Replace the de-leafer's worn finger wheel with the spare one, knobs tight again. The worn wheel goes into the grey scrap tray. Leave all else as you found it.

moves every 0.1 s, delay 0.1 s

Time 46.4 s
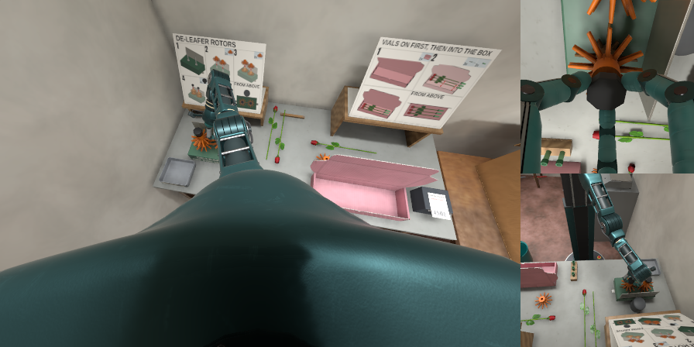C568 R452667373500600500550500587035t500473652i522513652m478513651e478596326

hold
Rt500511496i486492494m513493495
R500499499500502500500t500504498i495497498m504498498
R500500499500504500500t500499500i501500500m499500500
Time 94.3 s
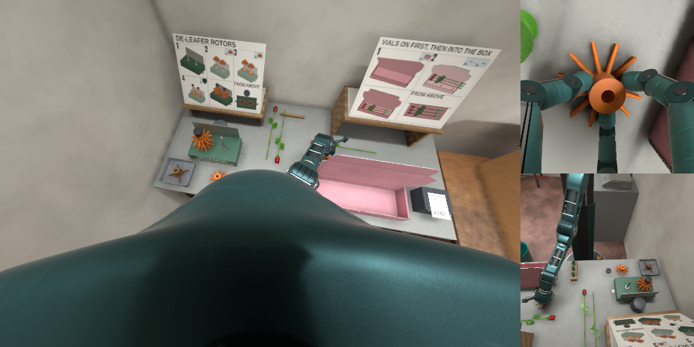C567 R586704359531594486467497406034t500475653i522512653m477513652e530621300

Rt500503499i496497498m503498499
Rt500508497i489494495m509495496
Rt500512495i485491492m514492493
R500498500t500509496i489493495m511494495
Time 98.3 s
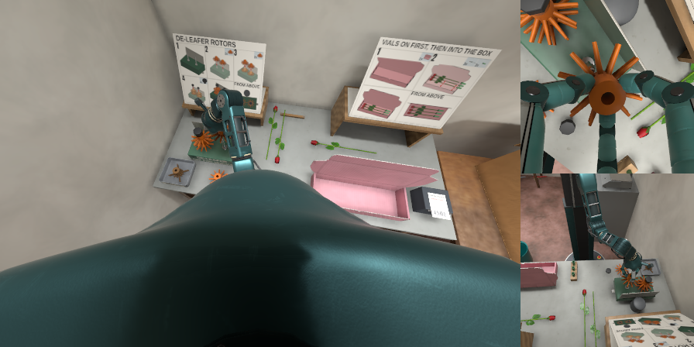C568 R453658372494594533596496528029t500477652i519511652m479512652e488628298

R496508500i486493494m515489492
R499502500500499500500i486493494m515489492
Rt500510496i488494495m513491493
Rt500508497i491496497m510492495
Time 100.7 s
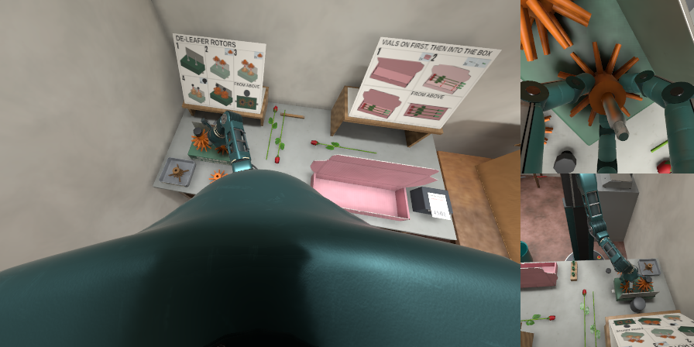C568 R452688373494596528595497530030t500477652i519511652m479512652e488628298

R500501500i491496496m511491494
Ri491496497m511491495
Rt500509497i490495496m512491494
Rt500504498i495498498m506495497
Rt500499500i499500500m501500500
Ri501500500m499500500
Rt500498500i501501500m499501500
Rt500498500i502501500m498501500
Rt500497500i502501500m498501500
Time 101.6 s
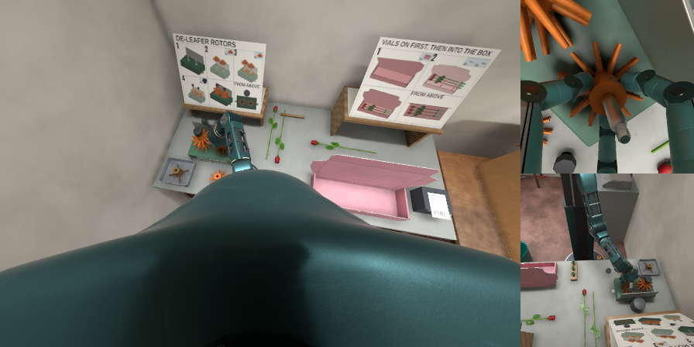C567 R452688373494596528595497530034t500474652i521512652m477513652e488628298

Rt500493500i508504500m492505500
Rt500493500m491505501
Rm490506501
R500500500m492505501
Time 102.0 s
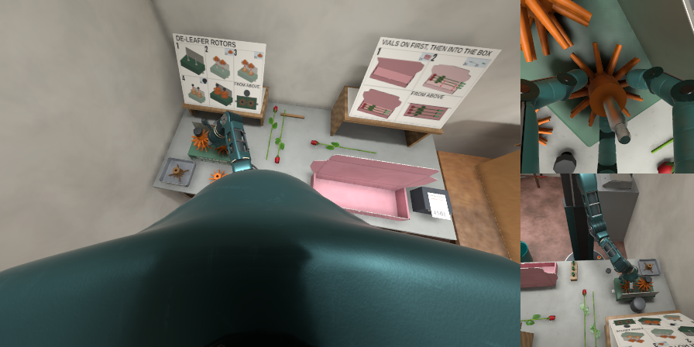C567 R451688373494596528595497530049t500467652i528516652m471517651e488628298

Rm493504501
hold
R500495500
R500484500
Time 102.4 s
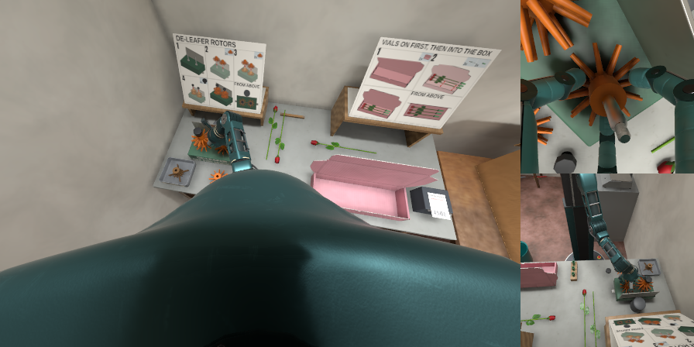C568 R451686373494596528595497530054t500467652i529517652m465520652e488628298

R500472500m501499501
R500462500m505497500
R500457500
R500455500m504498500
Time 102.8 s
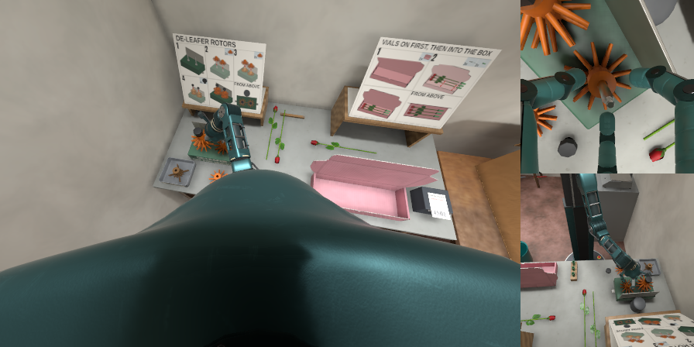C567 R451672373494596528595497530052t500467652i529517652m469518653e488628299

R500462497500502501500
R498473490499505503500
R497489479498508504500
R495505468498510505500
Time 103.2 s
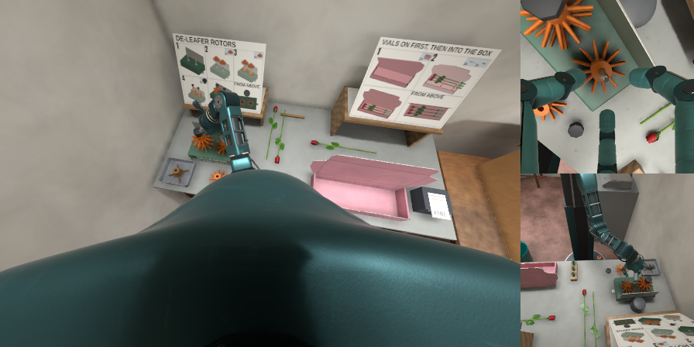C568 R451660368492596528597501524050t500467652i529517652m470517653e488629297

R493519460498511506500
R493528457498512506500
R493533457498513507500
R493536458498513507500
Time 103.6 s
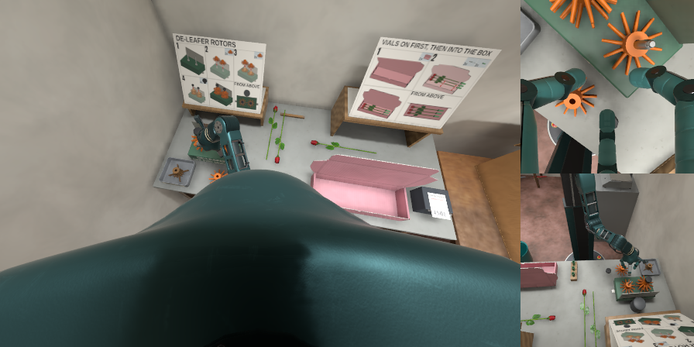C567 R447673348488596526599512503050t500467652i529517652m470517653e492638277

R494537461498512507500
R495537464498511507500
R496533471498510506500
R497527481498508504500
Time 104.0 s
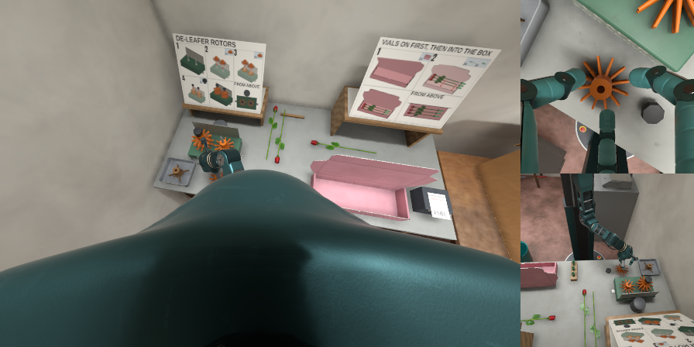C567 R446686335484595526597520489050t500467652i529517652m470517653e497642258

R498517491499505503500
R499508497
hold
hold
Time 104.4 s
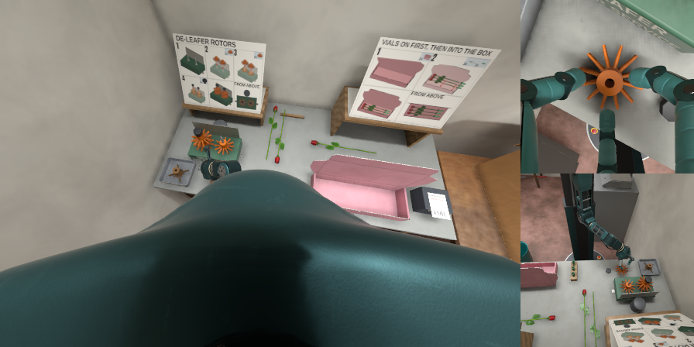C568 R445691333482595526596522484050t500467652i529517652m470517653e499642255

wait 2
R500499500
R500499501
R500499501
hold
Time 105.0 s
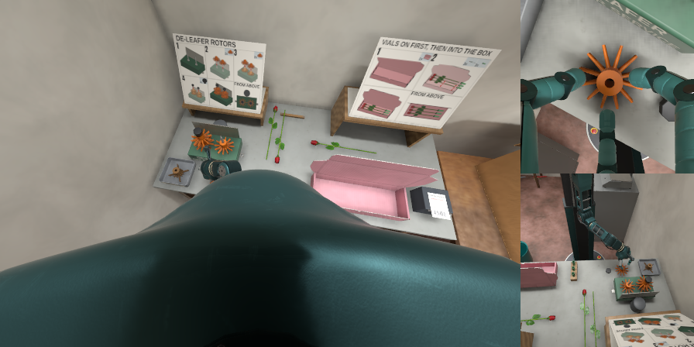C567 R445690333482595526596522484050t500467652i529517652m470517653e498642255

hold
R500508499i498499499m502499499
R500517498t500505499i493496498m508495498
R500523498t500501500i499499500m502499499
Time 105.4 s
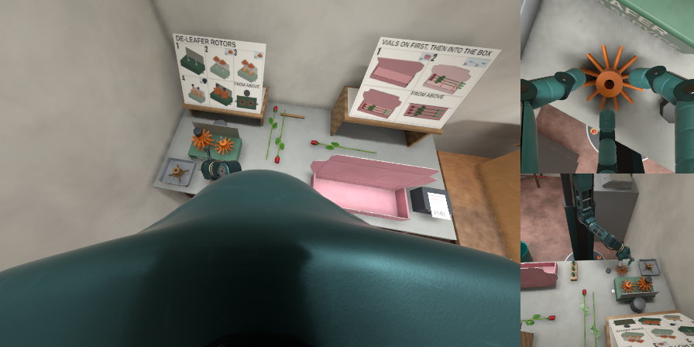C567 R445694333482595526596522484046t500468652i527516652m473516652e499642255

R500524499t500505499i493496498m507496498
R500521500t500499501i502501501m497502501
R500515500
R500508500
